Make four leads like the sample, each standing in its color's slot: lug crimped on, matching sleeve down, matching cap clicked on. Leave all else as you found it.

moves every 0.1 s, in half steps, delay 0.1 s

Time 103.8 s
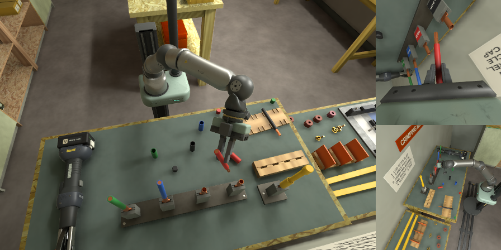C558 R529647302481562424583469453015e482636411

R467480458498474527500
R465484457497474526500
R467488458497474526500
R468494460498476524500
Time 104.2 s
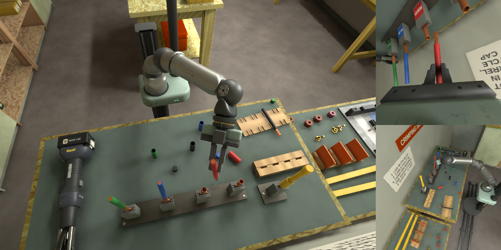C558 R521642293484557420595487472015e478637408

R476498470498482520500
R483500481499488513500
R493500489500494507500
R498500496499498502500
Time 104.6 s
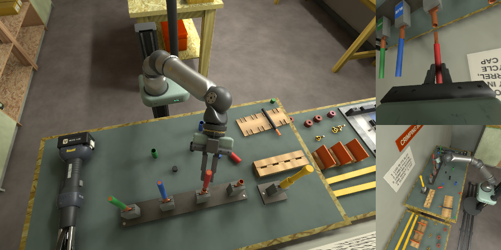C558 R516642287487555417599500484015e476638406

hold
hold
hold
R504502505
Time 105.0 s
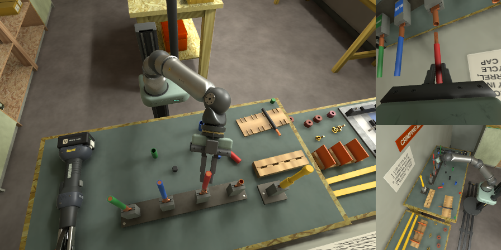C558 R516642286487554417599500484015e475638406

R507504511
R507510508
R502516504
R500520500
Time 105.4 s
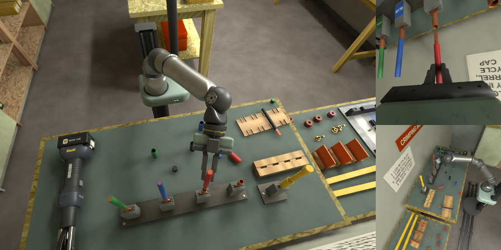C558 R518645288487554417599500484015e474636408

R500518500
R500518500
R498518499
R497512501
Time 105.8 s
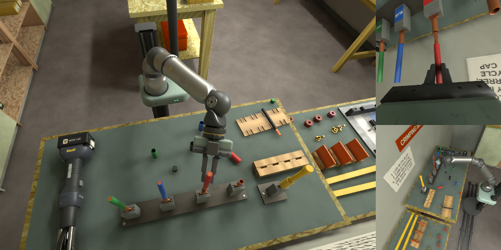C558 R518649288487554417599500484015e473635408

hold
hold
hold
R503512499e493502496
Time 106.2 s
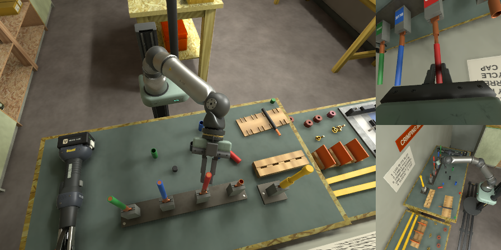C558 R517650288487554417599500484015e473635409

R502524501
R498530499
R497524501
R498518499
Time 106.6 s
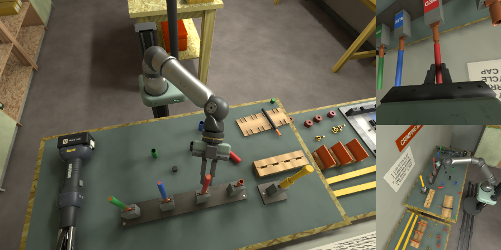C558 R517656288487554417599500484015e471634409

R500510500
R502504501
hold
hold
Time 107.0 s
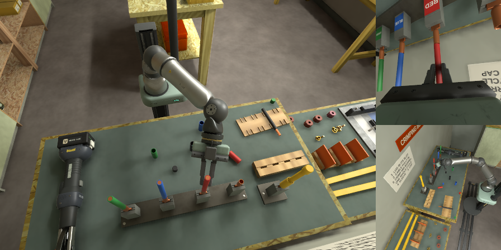C558 R517656288487554417599500484015e471634409

R500504500500500500516
hold
hold
hold
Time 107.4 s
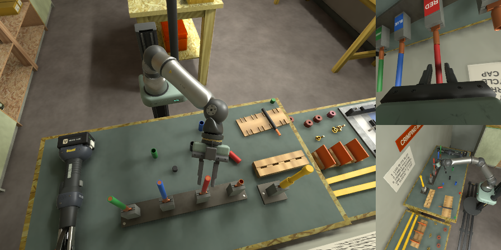C558 R517657288487554417599500484031e471634409

R503492511
R505480531
R511470553502502497500
R520468569502506492500
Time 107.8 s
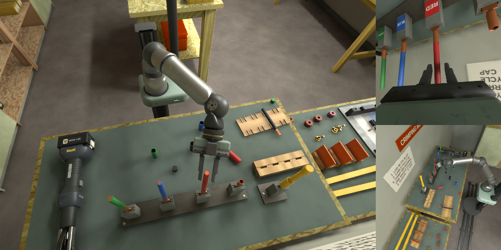C558 R518653294487555417599499484031e470630413

R530482568501514487500
R536502558502522480500
R538520543502524476500
R536526533502524473500
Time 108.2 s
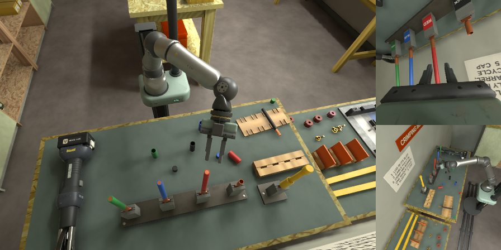C558 R526653307484558420594485470031e473626420

R535526532502526473500
R537526531503526474500
R539526532503526474500
R539526537503526474500
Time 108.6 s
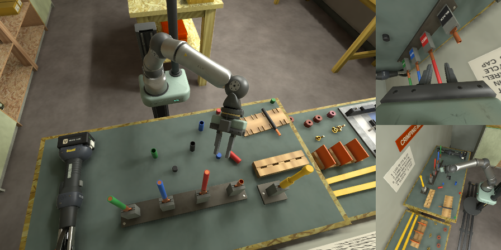C558 R534658315480563425581467452031e479628420

R539524537502524476500
R538522538501524475500
R540524539502526473500
R540522542503526474500
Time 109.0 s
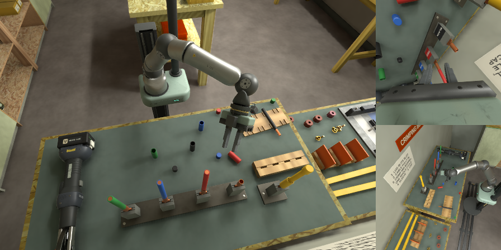C558 R543664323479568430562454437031e484629421

R540522539503526474500e517510498
R539520541502524473500
R540522539502524473500
R541522540502526476500
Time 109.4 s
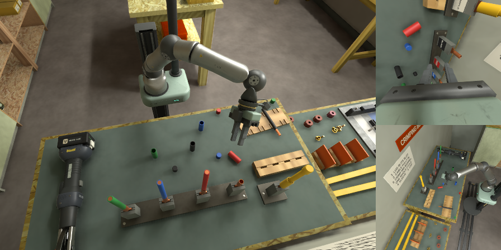C558 R552668333481573435538444426031e488631421

R540524539503526474500
R538524538503524474500
R538522538503524474500
R542524536502526473500
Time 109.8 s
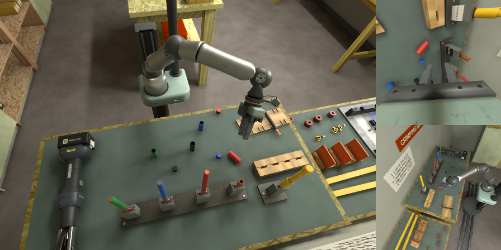C558 R561674341483578440511441420031e493632423

R542524536501526475500
R541524538502524476500
R542524536503524474500
R540524535502526473500
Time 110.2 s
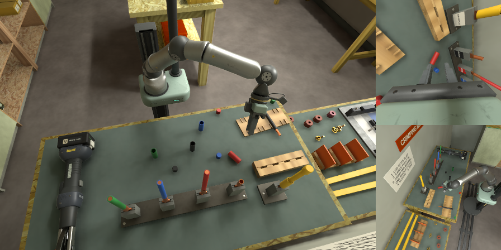C558 R570679350488582444483443420031e497634424

R541524538502526473500
R541522538502524473500
R542522536503524474500
R540522535503524474500
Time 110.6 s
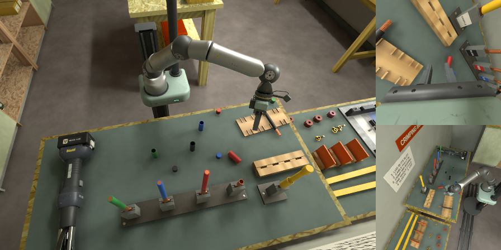C558 R580685359495585448454452426031e500634426

R542522536502524473500
R541520538501526475500
R542522539503526474500e513508505
R543522537503524474500
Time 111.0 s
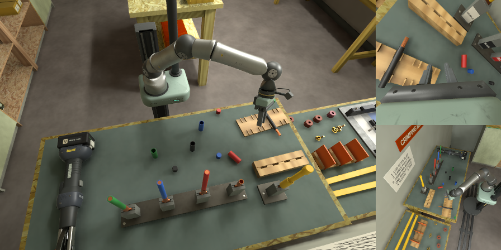C558 R590690367502586450431465436031e503635428

R540520535502524473500
R542520539502526473500
R542522536502526473500
R542524536502524473500
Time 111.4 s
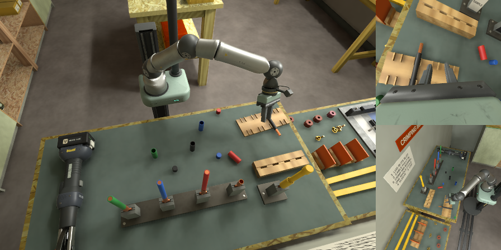C558 R598694375509586450416479449031e506636431

R539522537502524476500
R538522534502524476500
R532520528501520478500
R521514519502514485500
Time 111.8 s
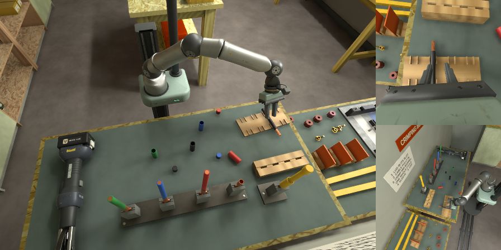C558 R606699383516584449406498466031e510637435

R515508511501508491500
hold
R501500503
hold
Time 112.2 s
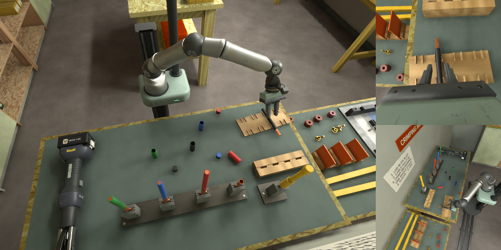C558 R608700384517584448405500469031e511637436

hold
hold
R501514498
R501528498500502500500
R500532500
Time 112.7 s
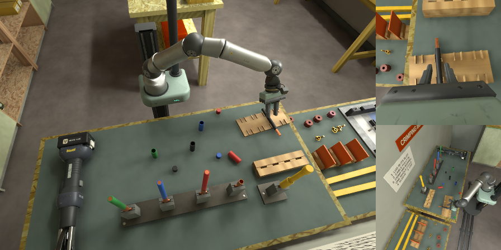C558 R608702383517584448405500469031e511638436

R500526500
R500518500
R500512500
R499506502
